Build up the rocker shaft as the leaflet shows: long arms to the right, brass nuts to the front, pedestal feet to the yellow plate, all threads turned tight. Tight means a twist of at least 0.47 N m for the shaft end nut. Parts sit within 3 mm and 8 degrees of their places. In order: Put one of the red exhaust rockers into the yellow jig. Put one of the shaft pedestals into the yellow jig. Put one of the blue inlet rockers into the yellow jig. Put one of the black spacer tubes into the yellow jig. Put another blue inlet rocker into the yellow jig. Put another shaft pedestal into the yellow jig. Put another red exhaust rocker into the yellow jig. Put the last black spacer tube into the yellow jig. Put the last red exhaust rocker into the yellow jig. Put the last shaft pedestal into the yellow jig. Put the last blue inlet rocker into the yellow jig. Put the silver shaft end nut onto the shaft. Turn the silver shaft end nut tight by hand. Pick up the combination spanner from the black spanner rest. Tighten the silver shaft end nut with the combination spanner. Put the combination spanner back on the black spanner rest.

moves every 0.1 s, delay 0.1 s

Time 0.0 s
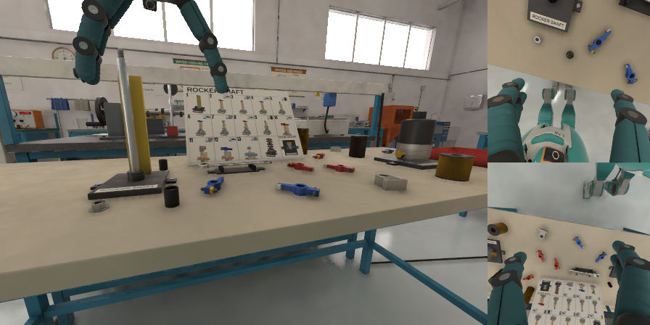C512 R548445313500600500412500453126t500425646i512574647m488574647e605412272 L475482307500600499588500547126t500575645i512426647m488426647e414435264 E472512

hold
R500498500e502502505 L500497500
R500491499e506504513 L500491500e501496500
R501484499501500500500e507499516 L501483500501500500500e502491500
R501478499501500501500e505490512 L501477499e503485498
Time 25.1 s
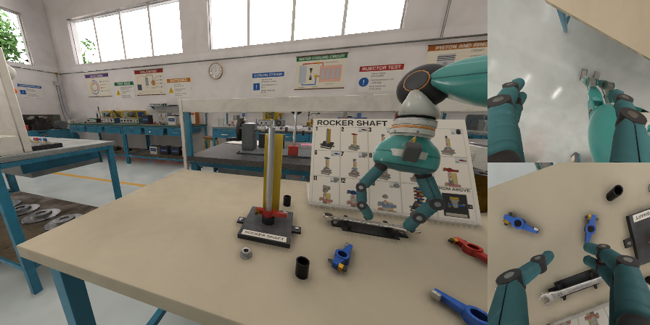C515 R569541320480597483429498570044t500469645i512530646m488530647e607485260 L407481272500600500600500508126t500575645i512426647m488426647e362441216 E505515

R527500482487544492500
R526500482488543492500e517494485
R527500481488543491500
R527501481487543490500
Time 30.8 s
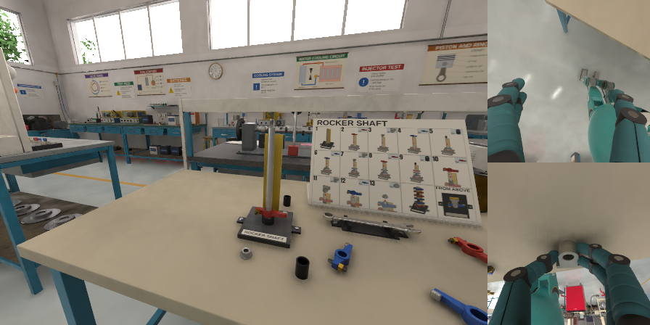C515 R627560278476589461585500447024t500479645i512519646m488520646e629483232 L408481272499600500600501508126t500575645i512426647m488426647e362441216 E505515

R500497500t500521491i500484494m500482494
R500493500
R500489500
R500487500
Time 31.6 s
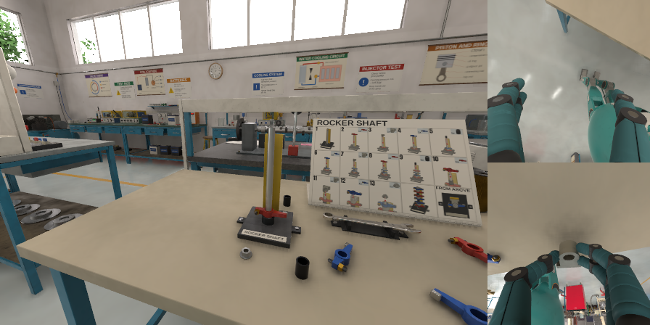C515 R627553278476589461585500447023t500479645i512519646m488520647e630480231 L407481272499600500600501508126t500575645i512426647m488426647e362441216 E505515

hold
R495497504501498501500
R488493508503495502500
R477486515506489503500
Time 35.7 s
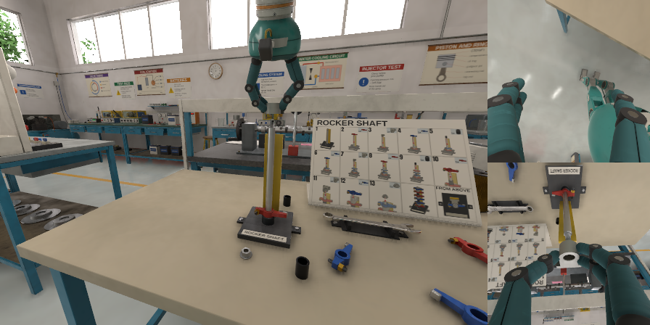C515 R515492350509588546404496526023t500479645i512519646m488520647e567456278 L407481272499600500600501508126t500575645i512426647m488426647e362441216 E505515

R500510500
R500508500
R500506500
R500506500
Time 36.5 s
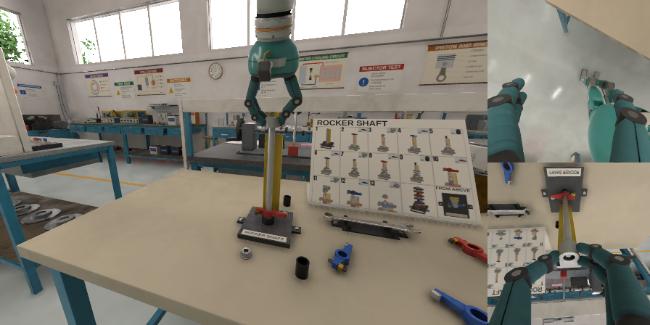C515 R515498351509588546404496526023t500479645i512519646m488520647e568459279 L407481272499600500600501508126t500575645i512426647m488426647e362441216 E505515

R500510499
R500513499
R500518499
R499523499
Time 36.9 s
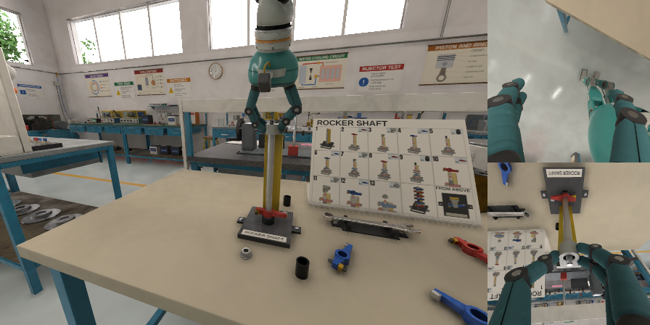C515 R515503350509588546404496526023t500479645i512519646m488520647e568462279 L407481272499600500600501508126t500575645i512426647m488426647e362441216 E505515

R499526499
R500527499
R500526500
R499527500
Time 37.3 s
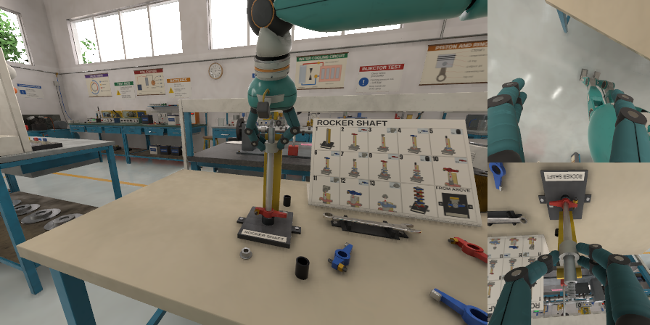C515 R515515351509588546404496526023t500479645i512519646m488520647e569469279 L408481272499600500600501508126t500575645i512426647m488426647e362441216 E505515

R499527499
R500527500
R500527500500499500500
R500526500
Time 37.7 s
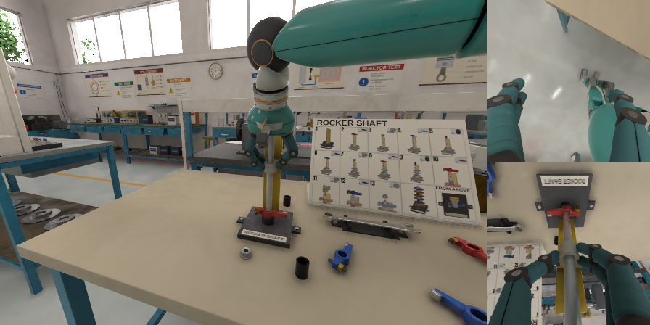C515 R515527351509588546404496526023t500479645i512519646m488520647e569476279 L408481272499600500600501508126t500575645i512426647m488426647e362441216 E505515

R500526500
R500526500
R500527500
R500527500
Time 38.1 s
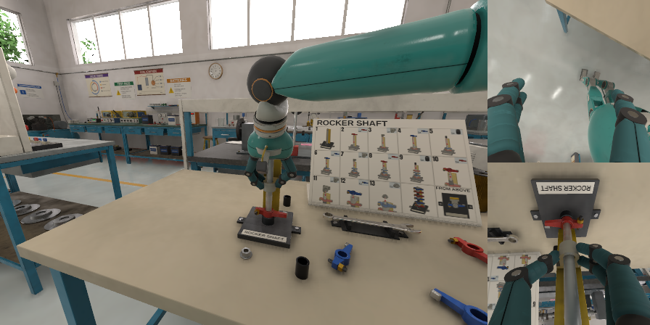C515 R515538351509588546403496526023t500479645i512519646m488520647e568482278 L408481272499600500600501508126t500575645i512426647m488426647e362441216 E505515

R500523500
R500515500
R500508500
R500505500
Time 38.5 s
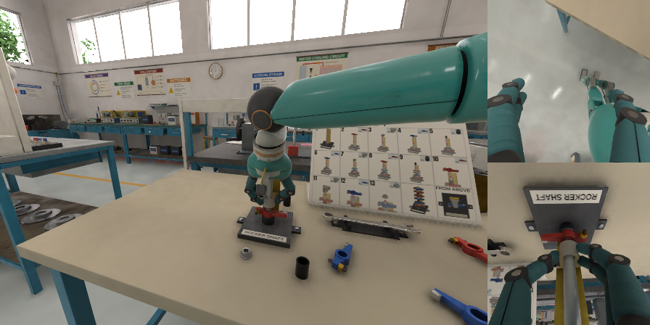C515 R515547351509588546404496526023t500479645i512519646m488520647e567486277 L408481272499600500600501508126t500575645i512426647m488426647e362441216 E505515

R500503500
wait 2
R500500500
R500501500
R500503500
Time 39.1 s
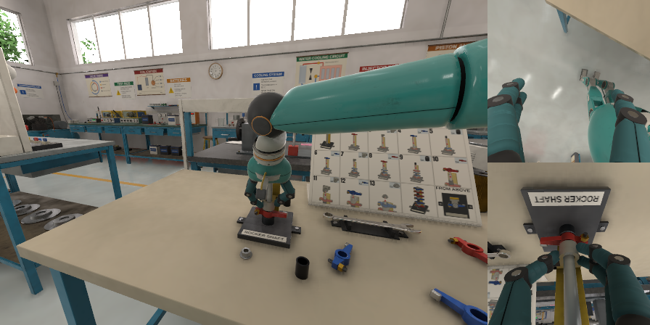C515 R515548351509588546404496526023t500479645i512519646m488520647e567487277 L407481272499600500600501508126t500575645i512426647m488426647e362441216 E505515

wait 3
Rt500511496i500492497m500491497
Rt500499500i500499500m500499500
Rt500498500i500501500m500501500
Rt500498500i500503500m500503500
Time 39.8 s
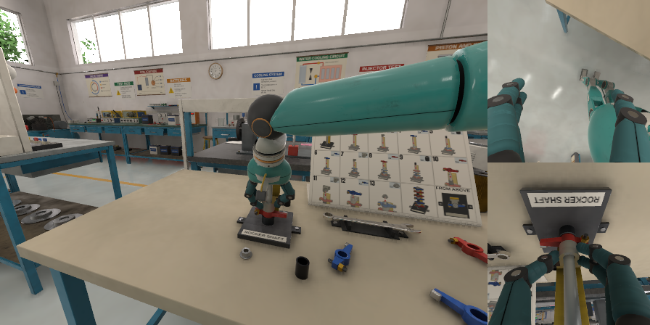C515 R515549351509588546404496526025t500478645i512519647m488521647e567487277 L408481272499600500600501508126t500575645i512426647m488426647e362441216 E505515

Rt500497500i500504500m500504500
Rt500494500i500508500m500506500
hold
Rt500497500
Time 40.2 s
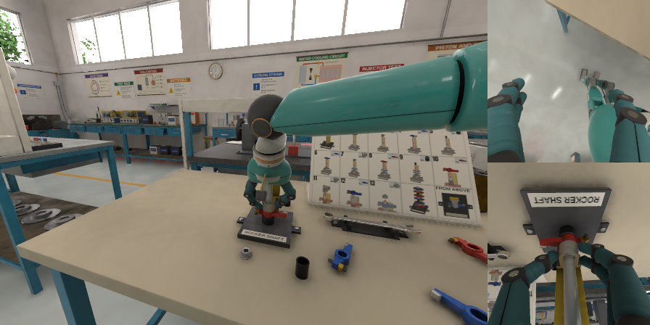C515 R515549351509588546404496526035t500473645i512525647m488526647e567487277 L408481272499600500600501508126t500575645i512426647m488426647e362441216 E505515

Rt500499500i500502500
hold
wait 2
R499494497
R498489494
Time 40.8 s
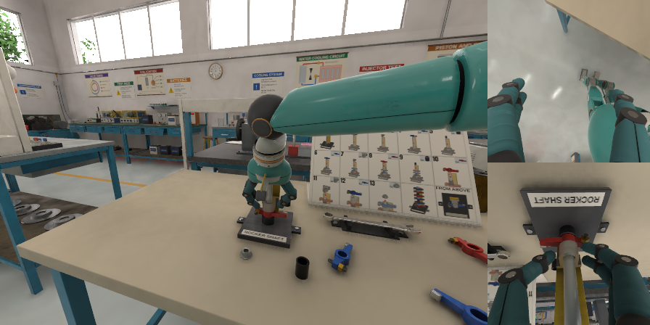C515 R515549351509588546404496526040t500471645i512528647m488528647e567487277 L408481272499600500600501508126t500575645i512426647m488426647e362441216 E505515

R498485489500502501500
R497484484500504503500
R496484480500506504500
R500486478499509505500
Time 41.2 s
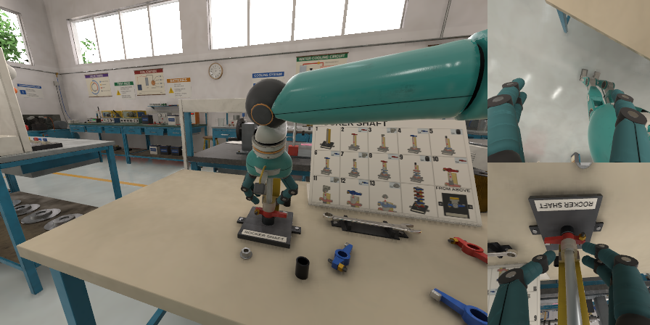C515 R514542345508588546405493530040t500471645i512528647m488528647e571484277 L407481272500600500600501508126t500575645i512426647m488426647e362441216 E505515

R509487479499512506500
R521486480499515508500
R535484479499521512500
R547481479499528515500e547497483
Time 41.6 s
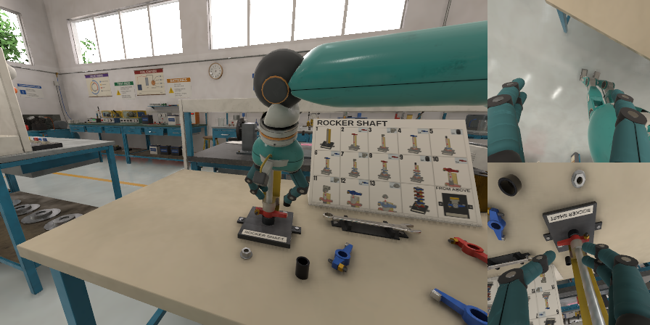C515 R520536336508590544414484548040t500471645i512528647m488528647e583484274 L407481272500600500600500508126t500575645i512426647m488426647e362441216 E505515

R555481479498534517500e549496478
R557481481498537518500
R556482482497540518500
R554483483497541518500
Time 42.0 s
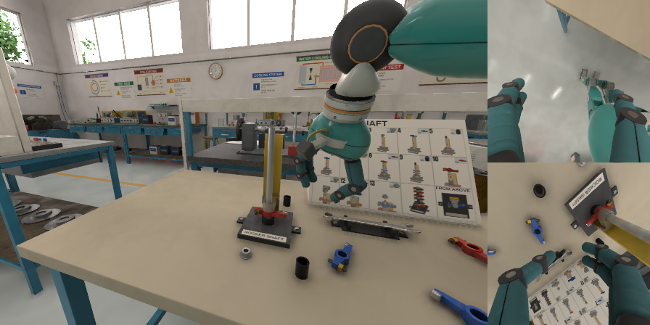C515 R543527326505592539456467583040t500471645i512528647m488528647e604483262 L407481272500600500600500508126t500575645i512426647m488426647e362441216 E505515

R552484484497541517500
R551484485497541516500
R550484485496542515500e528491471
R549485485496542515500e526488471
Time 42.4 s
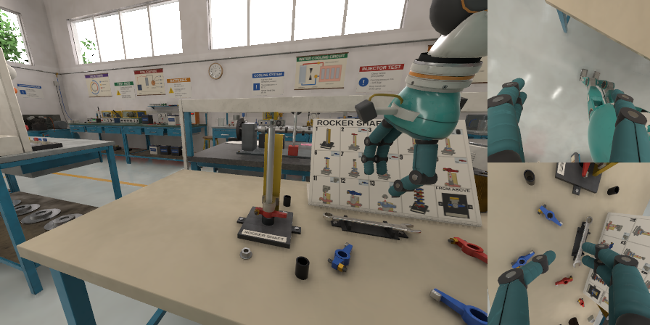C515 R566520319503595532521468592040t500471645i512528647m488528647e618481249 L407481272500600500600500508126t500575645i512426647m488426647e362441216 E505515

R547485486496542514500
R547486485496542513500
R547485485496542513500
R547485485496543512500
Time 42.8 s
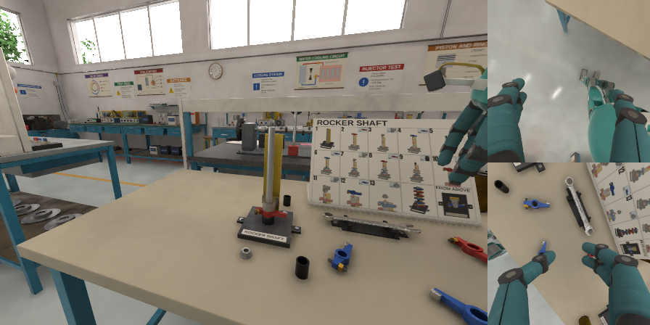C515 R586513312501597525577484561040t500471645i512528647m488528647e627476237 L407481272500600500600500508126t500575645i512426647m488426647e362441216 E505515

R547485486495543511500
R547485486495543510500
R548485485495543509500
R549485484494543509500
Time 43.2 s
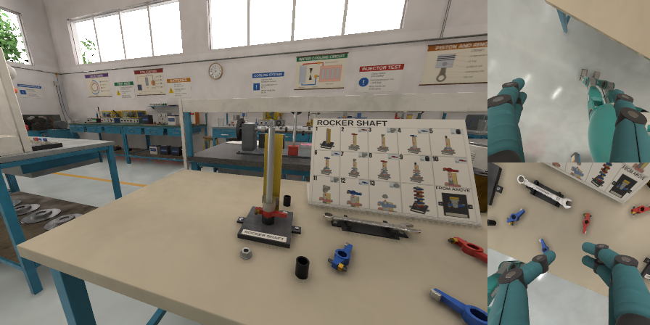C515 R607506305498598518600502501040t500471645i512528647m488528647e632471226 L407481272500600500600500508126t500575645i512426647m488426647e362441216 E505515

R550484484494544508500e505483483
R551484484494544507500e503483487
R553483483493543506500
R555484482493543505500
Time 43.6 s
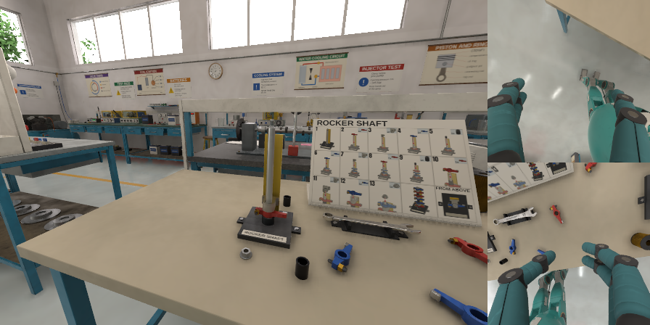C515 R629500298495599512579511439040t500471645i512528647m488528647e634465220 L408481272500600500600500508126t500575645i512426647m488426647e362441216 E505515

R556483482493542504500
R557481482493540503500
R557481482494537502500
R553483483494532501500
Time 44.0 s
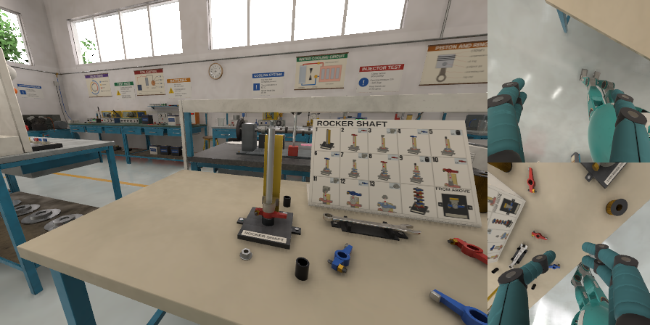C515 R654492290493600505527507404040t500471645i512528647m488528647e632461223 L408481272500600500600501508126t500575645i512426647m488426647e362441216 E505515

R545485486495524500500e489482526
R536488489496517499500e486479528
R525490493498511499500
R515492495498505499500
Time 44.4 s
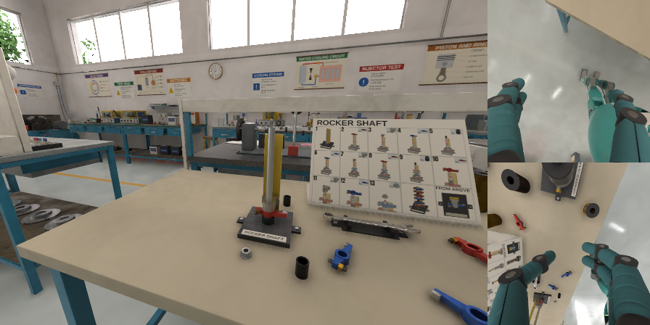C515 R671486284491600502495501400040t500471645i512528647m488528647e628455232 L408481272499600499600501508126t500575645i512426647m488426647e362441216 E505515

R507497498498501498500
R502499501499500498500
hold
hold
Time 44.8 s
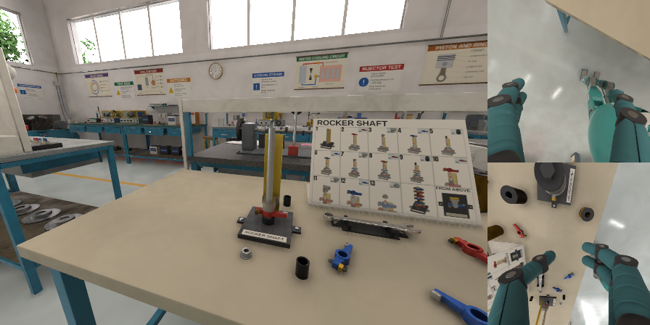C515 R675485282492600500489499401040t500471645i512528647m488528647e624450238 L408481272499600500600501508126t500575645i512426647m488426647e362441216 E505515

hold
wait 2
B501497500
B503494500
B504490501
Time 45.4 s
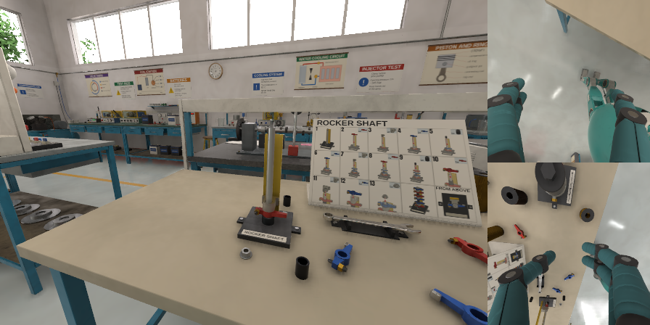C515 R675484283492600500489500401040t500471645i512528647m488528647e624450239 L407481272500600500600500508126t500575645i512426647m488426647e363441216 E505515

B506486501
B507483501
B508481500
B510478501
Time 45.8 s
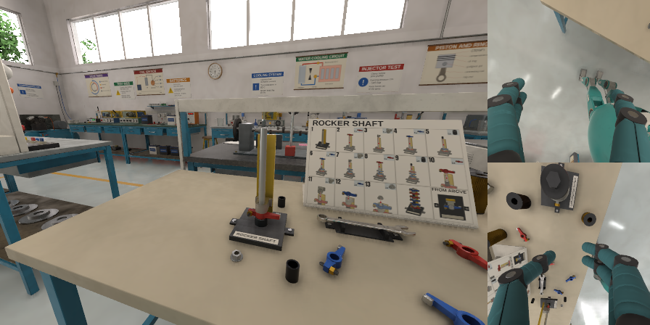C515 R675485283492600500489500401040t500471645i512528647m488528647e625450239 L408481272500600500600500508126t500575645i512426647m488426647e363441216 E505515

B511475501
B512472501
B513470501
B514468502
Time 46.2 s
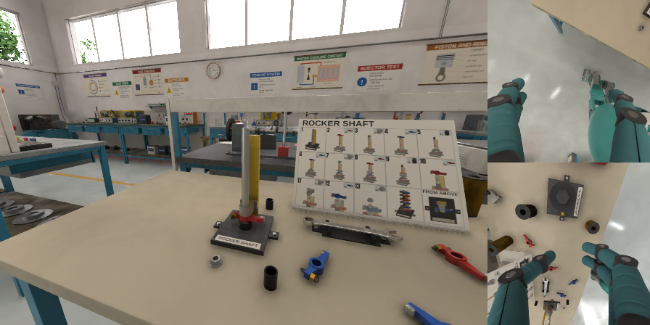C515 R675484283492600500489500401040t500471645i512528647m488528647e625450239 L407481272500600500600500508126t500575645i512426647m488426647e364441216 E505515

B514466502
B515464502
B516463501
B516462501
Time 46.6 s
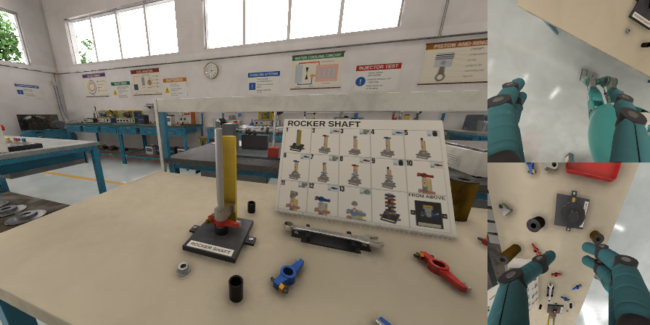C515 R675484283492600500489500401040t500471645i512528647m488528647e626450239 L407481272500600500600500508126t500575645i512426647m488426647e364441217 E505515

B516462502
B517462502
B517461502
B516461501
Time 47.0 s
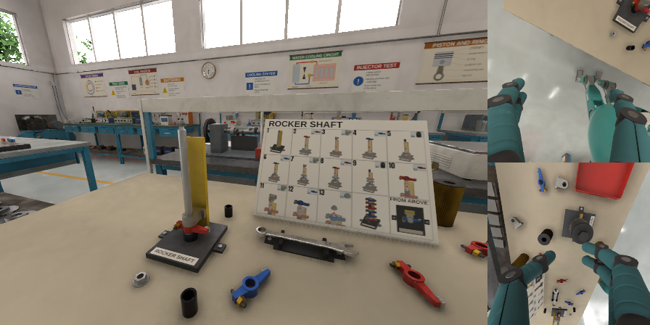C515 R675484283492600500489500401040t500471645i512528647m488528647e626450239 L408481272500600500600500508126t500575645i512426647m488426647e364441217 E505515

B516462502
B516463502
B515465502
B515466501
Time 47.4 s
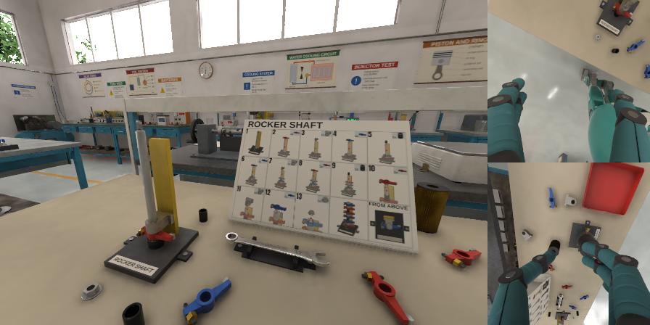C515 R675485283492600500489500401040t500471645i512528647m488528647e624450239 L408481272499600500600501508126t500575645i512426647m488426647e362441216 E505515

B514468501
B513470501
B512472501
B511474501
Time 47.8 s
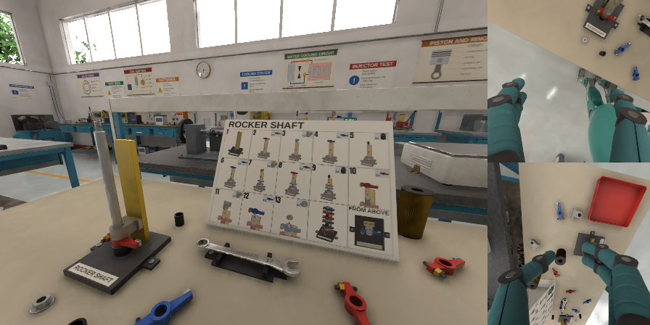C515 R675485283492600500489499401040t500471645i512528647m488528647e625450239 L408481272499600500600501508126t500575645i512426647m488426647e364441216 E505515

B510477501
B509480501
B507483501
B505487501
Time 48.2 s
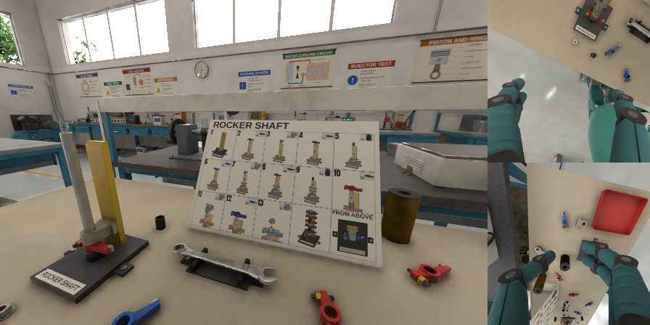C515 R675485283492600500489499401040t500471645i512528647m488528647e624450239 L408481272499600500600501508126t500575645i512426647m488426647e363441216 E505515

B504490501
B503493500
hold
hold
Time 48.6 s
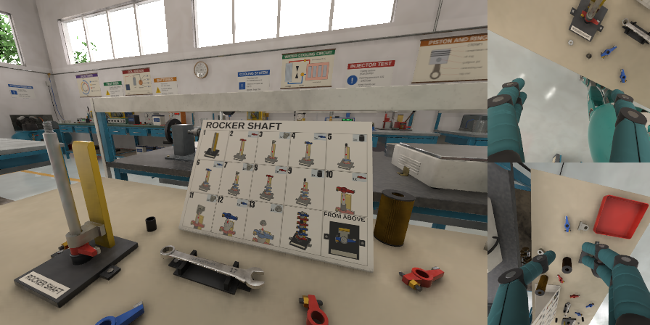C515 R675485283492600500489500401040t500471645i512528647m488528647e624450238 L408481272499600500600501508126t500575645i512426647m488426647e362441216 E505515

hold
hold
hold
R501502500
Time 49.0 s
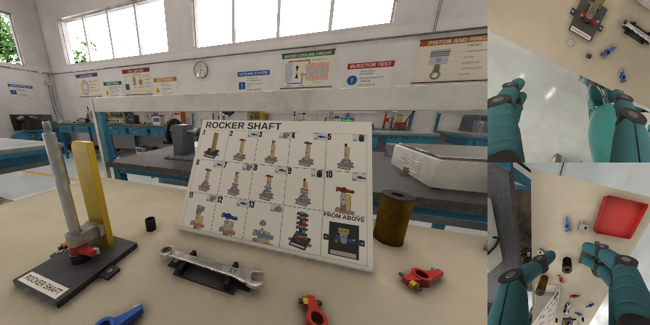C515 R675484283492600500489500401040t500471645i512528647m488528647e624450239 L407481272500600500600500508126t500575645i512426647m488426647e362441216 E505515

R500507500
R500515500
R501530500
R501544500
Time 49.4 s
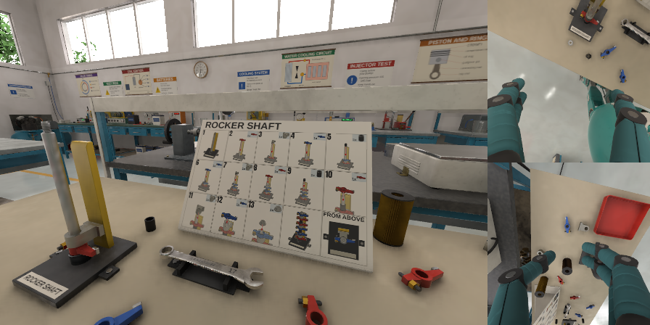C515 R675489283493600500489500401040t500471645i512528647m488528647e627456234 L407481272500600500600500508126t500575645i512426647m488426647e362441216 E505515

R501555499
R500561499
R500563499501500501500
R500563499
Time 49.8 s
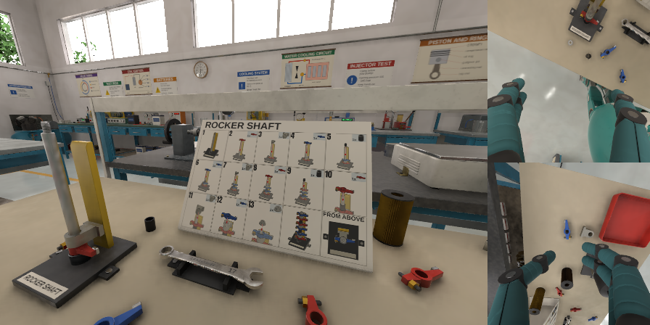C515 R675514283493600500489499401040t500471645i512528647m488528647e632469226 L407481272500600500600500508126t500575645i512426647m488426647e362441216 E505515

R500562499e502524494
R500559500
R500551499
R500541499
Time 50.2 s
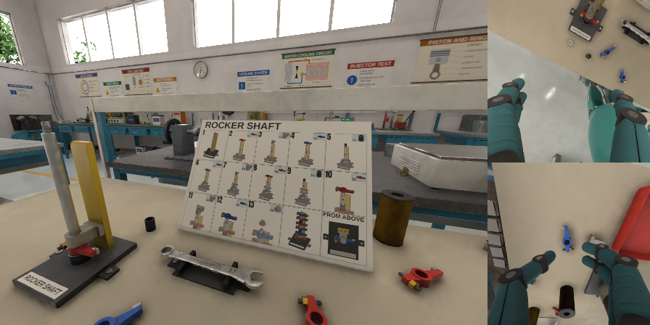C515 R675540283492600500489499401040t500471645i512528647m488528647e632480225 L407481272500600500600500508126t500575645i512426647m488426647e362441216 E505515

R501527500
R500516500
R500507500
hold
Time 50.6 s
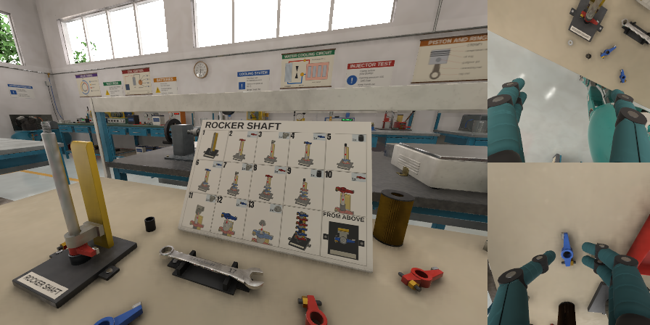C515 R675551283492600500489500401040t500471645i512528647m488528647e631484226 L407481272499600500600501508126t500575645i512426647m488426647e362441216 E505515

R500500500
hold
R500501500t500504500i500496500m500495500
R501504502t500505500i500495500m500494500
R501509503i500495500
